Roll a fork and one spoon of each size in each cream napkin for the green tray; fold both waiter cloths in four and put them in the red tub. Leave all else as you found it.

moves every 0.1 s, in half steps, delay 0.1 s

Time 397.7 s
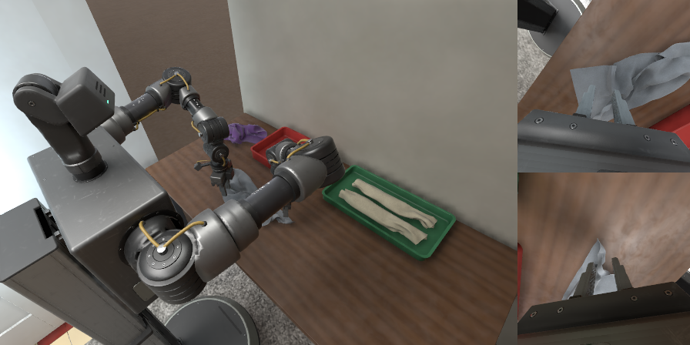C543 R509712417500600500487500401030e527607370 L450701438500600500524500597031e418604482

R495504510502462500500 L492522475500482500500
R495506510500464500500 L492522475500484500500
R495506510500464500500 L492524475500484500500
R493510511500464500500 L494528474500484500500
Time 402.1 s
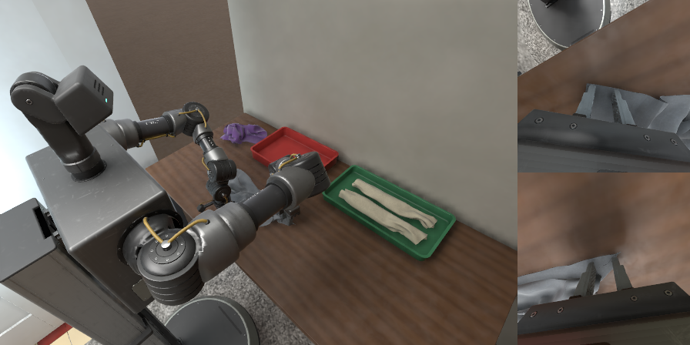C543 R509731421500600500555500416029e521622375 L448732421501600500493500600030e427633470

R500504500
hold
R500504500500500500496 L500504500500500502496
hold
hold
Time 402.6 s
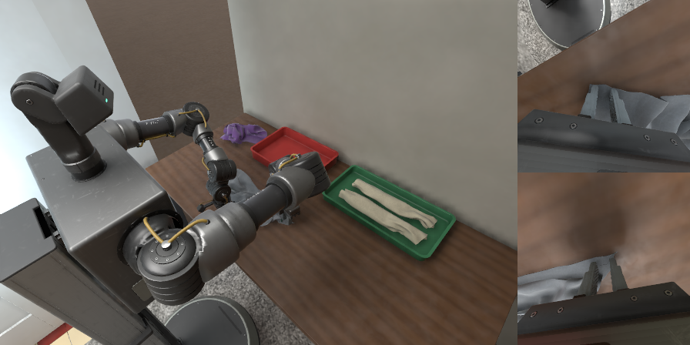C543 R509731420500600500555500416021e521622375 L448732420501600500493500600022e428633470

L500506502
R500504500500500500494 L500504502500500500495
hold
hold
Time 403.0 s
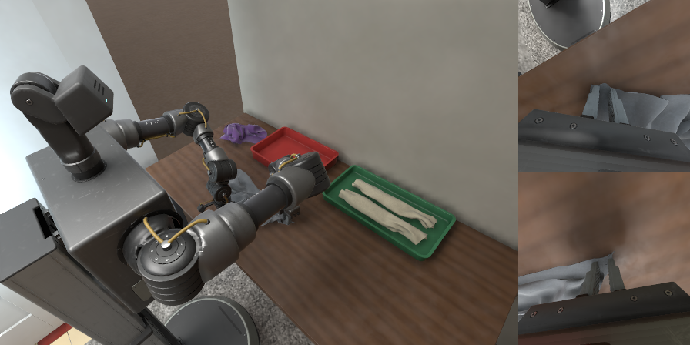C543 R509731420500600500555500416016e521622375 L449732420500600500493500600017e428633470

hold
R498504502500500500496 L500506502500498500494
hold
L500504502
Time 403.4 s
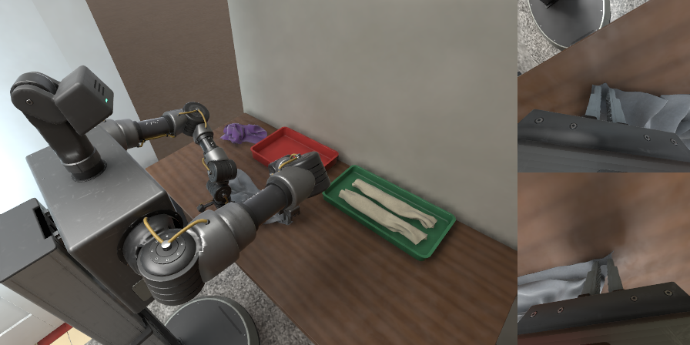C543 R509731421501600500555500416013e521622375 L449732420500600500493500600012e428633470

R500506500
R500506500500500500496 L500504502500500500497
R500504500
hold
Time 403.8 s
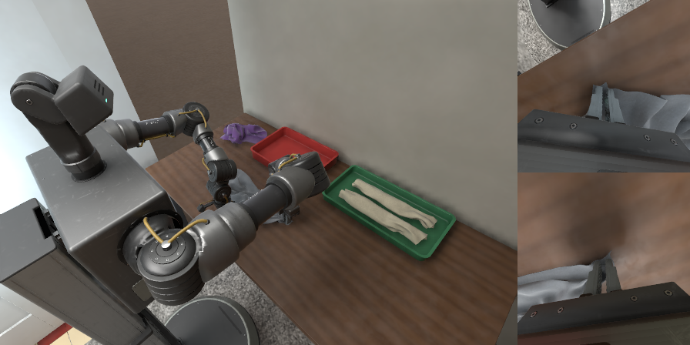C543 R509731421501600500555499416009e520622375 L449732421501600500492500600007e428633470

R500504500
L498506502500500500495
hold
L498504502
hold
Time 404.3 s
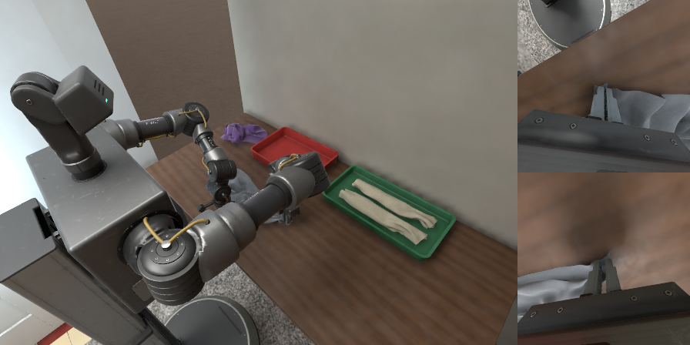C543 R509731421501600500555499416008e520622375 L448732421501600500492500600002e427633470

R500506500
hold
R500504500
hold
L500506502
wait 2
R500504500500500502495 L500504502
R500506500
hold
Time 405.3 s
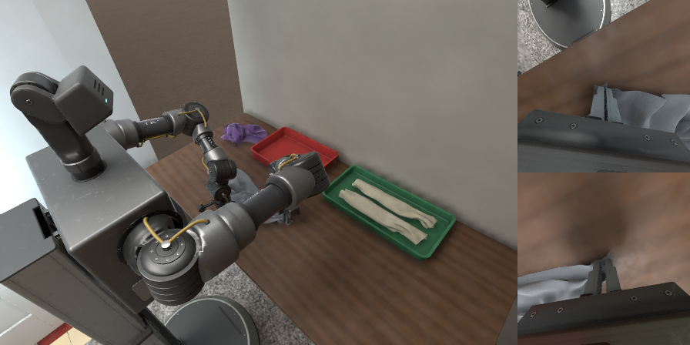C543 R509731421501600500555500416006e520622375 L448732421501600500492500600002e427633470

R500504500
hold
hold
L500506502
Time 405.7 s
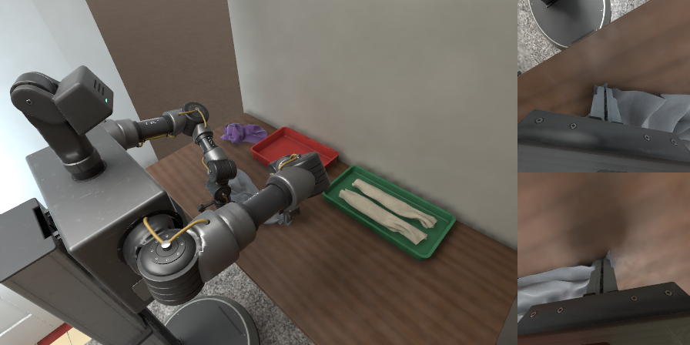C543 R509731421500600500555500416002e521622375 L448732421501600500492500600002e427633470

hold
R500506500 L500504502
hold
hold
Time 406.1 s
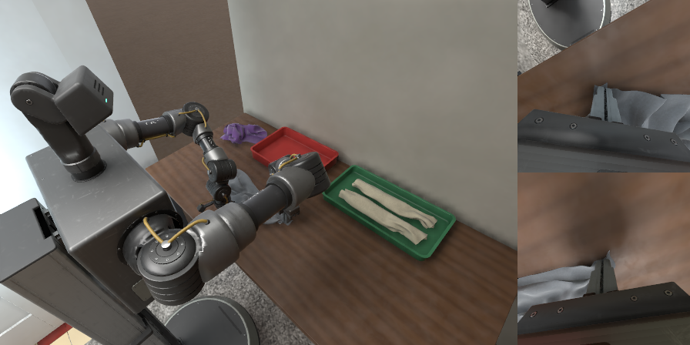C543 R509731421500600500555500416002e521622375 L448732421501600500492500600002e427633470

R500504500
hold
hold
L500506502
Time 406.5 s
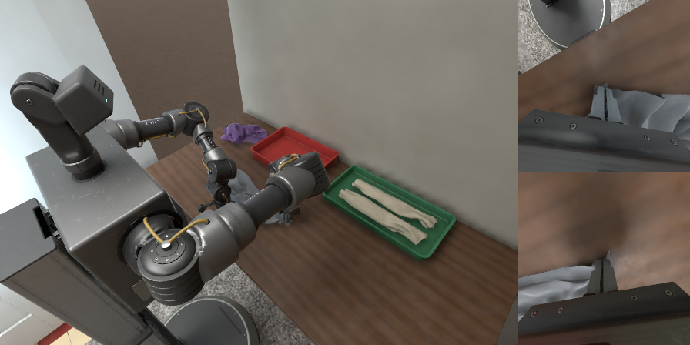C543 R509731421500600500555500416002e521622375 L448732421501600500492500600002e427633470

hold
L500504502
hold
R500506500
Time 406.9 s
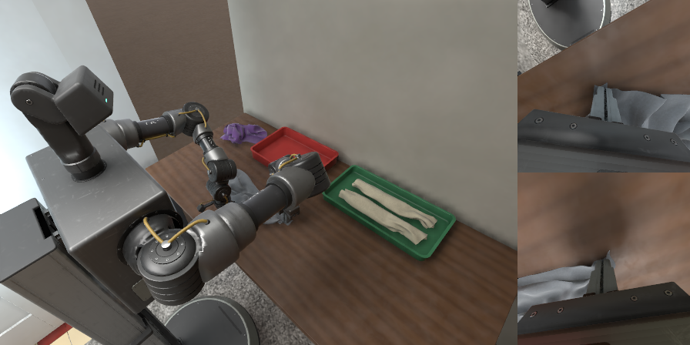C543 R509731421500600500555500416002e521622375 L448732421501600500492500600002e427633470

hold
hold
R500504500
L500506502
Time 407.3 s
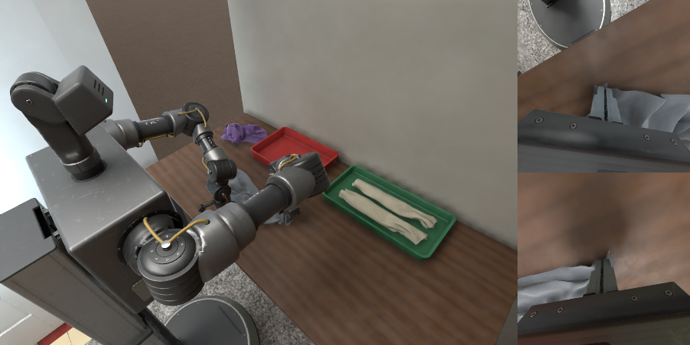C543 R509731421500600500555500416002e521622375 L448732421501600500492500600002e427633470

hold
hold
L500504502
R500506500
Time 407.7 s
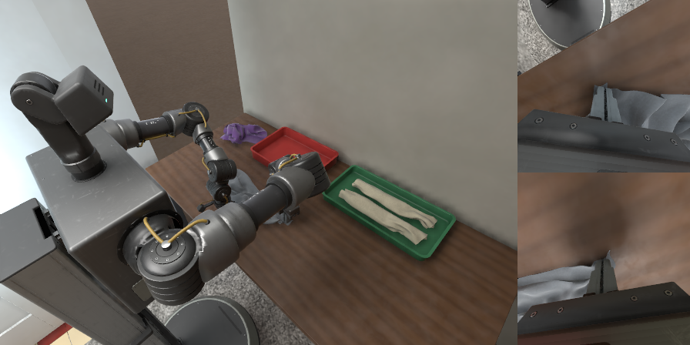C543 R509731421500600500555500416002e521622375 L448732421501600500492500600002e427633470

hold
R500504500
hold
hold
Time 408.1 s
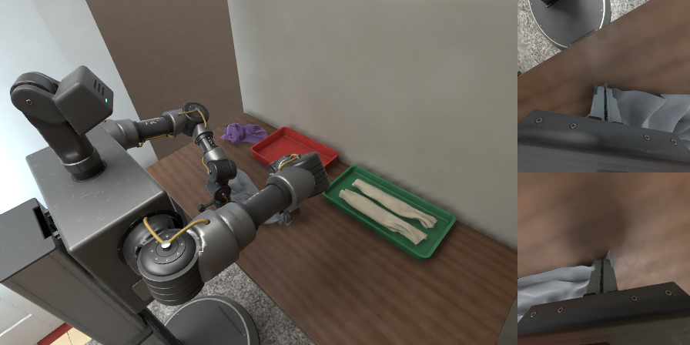C543 R509731421500600500555500416002e521622375 L448732421501600500492500600002e427633470

L500506502
hold
L500504502
R500506500
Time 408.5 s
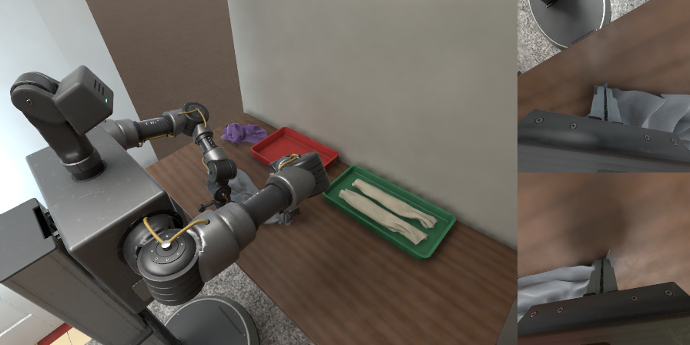C543 R509731421500600500555500416002e521622375 L448732421501600500492500600002e427633470

hold
hold
R500504500 L500506502
hold
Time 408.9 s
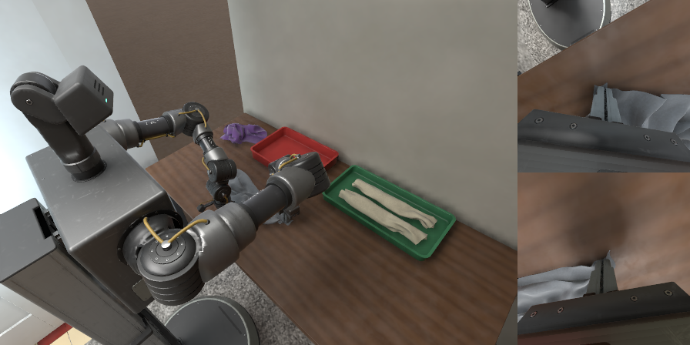C543 R509731421500600500555500416002e521622375 L448732421501600500492500600002e427633470

hold
L500504502
hold
R500506500
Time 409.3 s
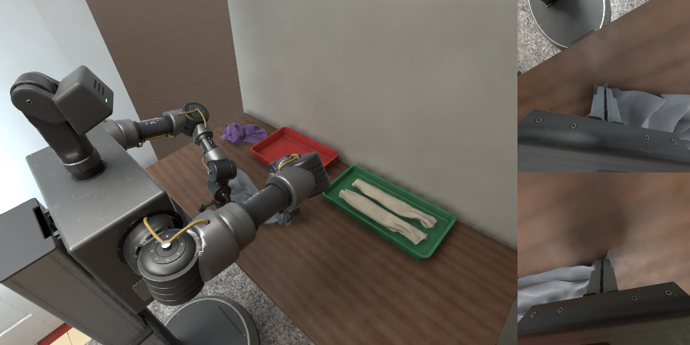C543 R509731421500600500555500416002e521622375 L448732421501600500492500600002e427633470

hold
R500504500
hold
hold
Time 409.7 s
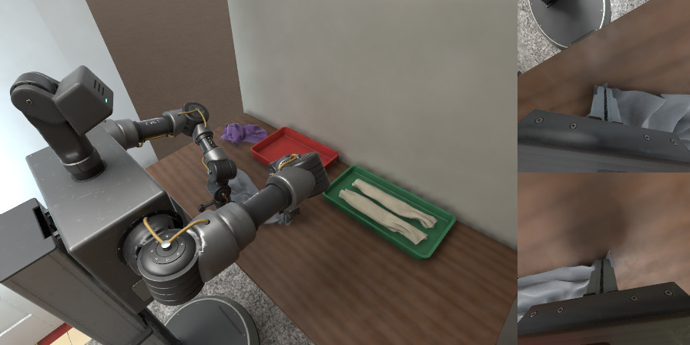C543 R509731421500600500555500416002e521622375 L448732421501600500492500600002e427633470

R500500500500502500500 L500500504
R500492500 L500492504500502500500
R500482500500506500500 L500482504500504502500
R500470498500510500500 L500470504500506502500
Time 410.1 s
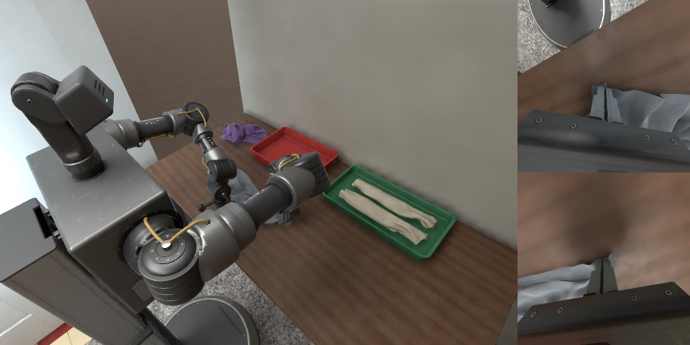C543 R509731421500600500554500416002e521622375 L448731421501600500493500600002e427633470

R500462494500516500500 L500460506500508500500
R501458492500522500500 L501456510502512500500
R499456492502528500500 L503454516502516500500
R501454488502534498500 L503454520502520500500
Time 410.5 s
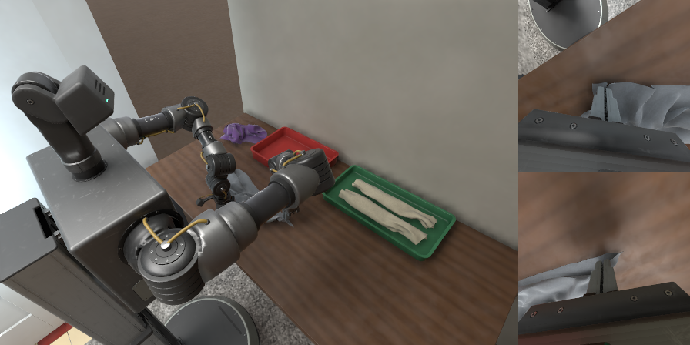C543 R509725420500600500546500411002e523618373 L449725422500600500498500600002e427627472

R501452486502536498500 L506452524502524498500
R501450486502538498500 L506452522504524498500
R499452484504540500500 L504452522504524498500
R499452486504540498500 L504452522504524498500e495448510
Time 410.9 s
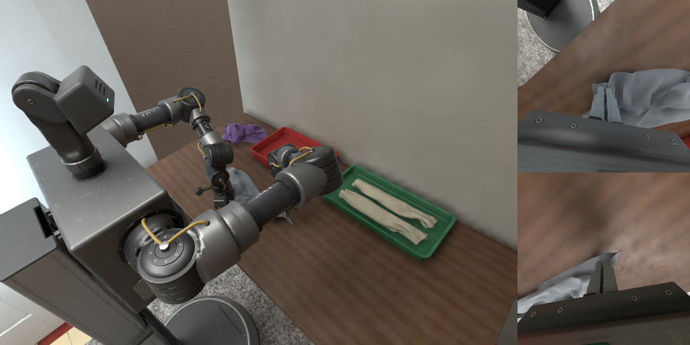C543 R509716418502600501525501403002e527613369 L450716426501600502512498599002e427619474

R501452484502540498500 L506452524502524500500
R501452486502538498500 L506452524502524500500
R501450486504538500500 L506452524502524498500
R499450486504538500500e513466481 L506450524504524498500
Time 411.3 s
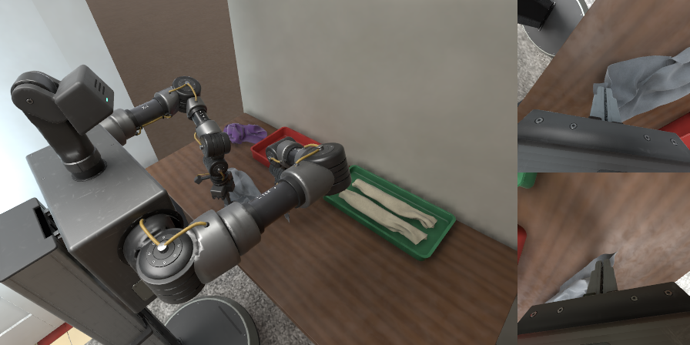C543 R509706415504600503499503400002e531608365 L451707430503600503527496596002e425610476

R499446484504538498500 L508446523506524498500
R499440484506538498500 L510440525508524497500
R499432484508538497500 L516432527508524495500
R499426484510538497500 L520426529510526495500e488418497
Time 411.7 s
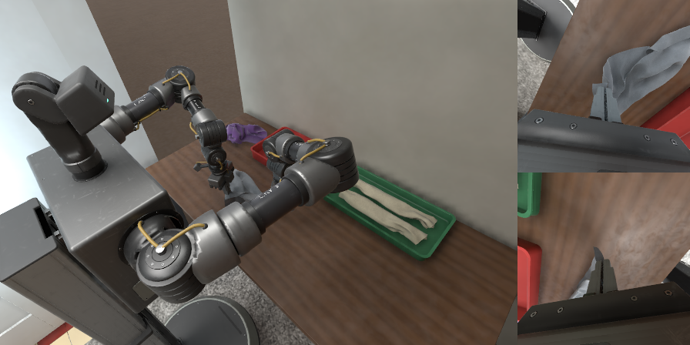C543 R509696412506600506475507403002e533601361 L452697435505600506542493590002e422601478

R497422484512536495500e502430478 L522422528512526495500e491402487
R497420482512536495500e497420480 L522420530512526493500e485404485
R497418482514536495500e491416481 L522416530512526493500
R495418484512536495500e488416479 L522418530512524493500
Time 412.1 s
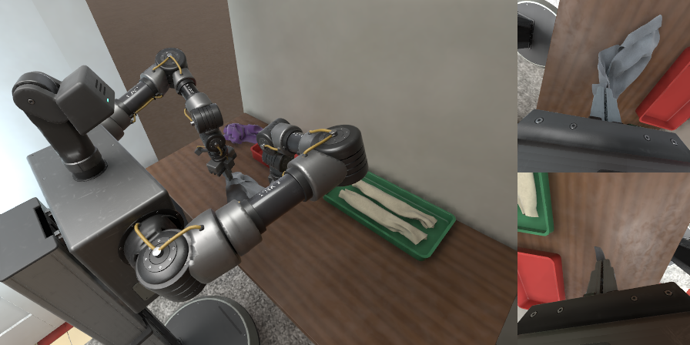C543 R509684410510599511455514412002e534590357 L456684440509599510554486583002e420584477

R495418486514536495500e482416479 L522418530512524493500
R499416488512534495500e480420479 L522418528512522493500
R501416492514526493500e476416476 L522416526513518491500
R506414498513516491500e468414476 L520414523513512489500
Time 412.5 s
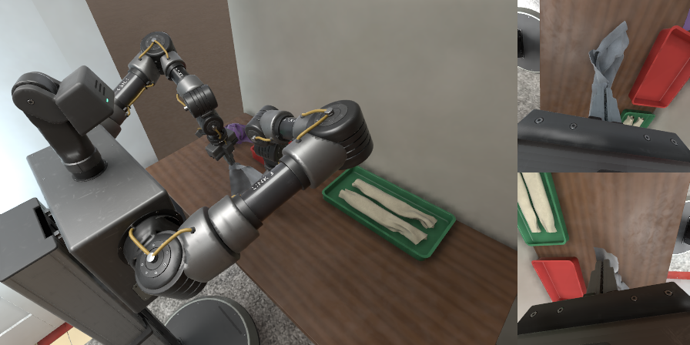C543 R508667407517597517435524428002e532574353 L460667446517597516567477570002e414572476

R506414502513508489500 L519412519513506489500e470424472
R508410505511504487500 L515410519513502487500e465418466
R509410507513502487500 L517410517515500487500e467424466
R511410507513500485500e468432468 L517412517513500485500e466440474
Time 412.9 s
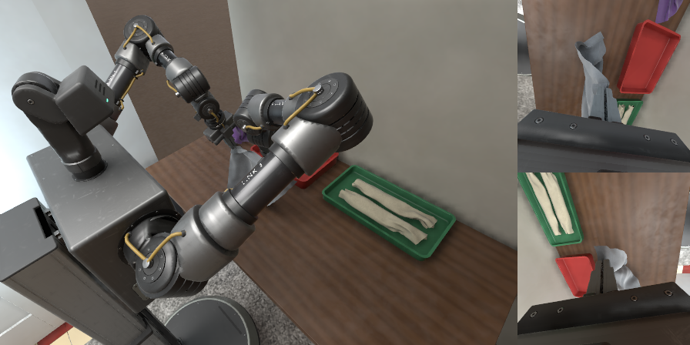C543 R509650407525594523432534436002e526560348 L464651450525594523569466564002e408559472

R513410507513500485500e459426463 L517410517513500485500e466448476
R511412509511500485500e459432465 L517410519513500485500
R509414509511500487500e467446464 L515414517513500487500e466452472
R509418507511500487500e473458466 L515420515513500487500e465444463
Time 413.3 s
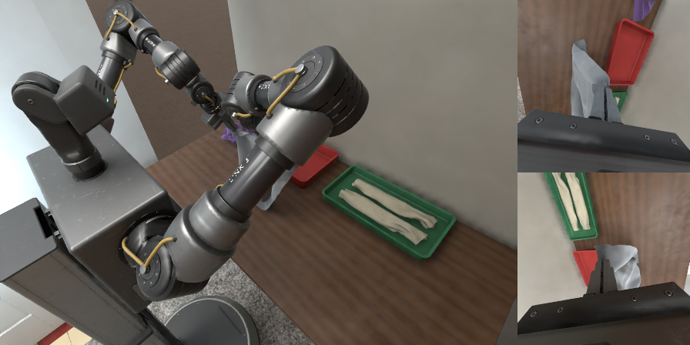C543 R512634408534589531435546439002e520547341 L467634453533589531565455561002e401548468

R508436505509500489500e480468473 L513438511509500491500e473452466
R506458502508500493500e487480483 L509456507508500493500
R504478502 L506476504
hold
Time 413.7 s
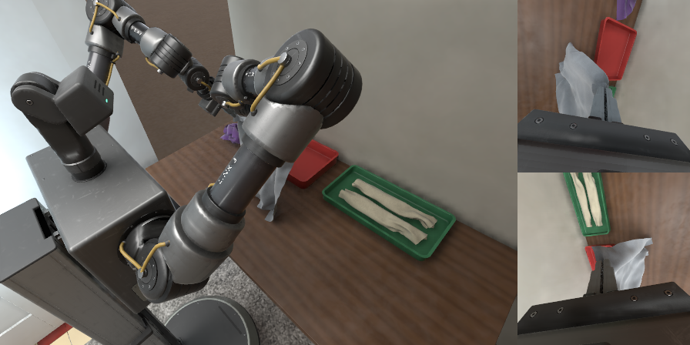C543 R513621409539585536439553442002e515540336 L469621456539585536562447558002e396540462

hold
hold
hold
hold
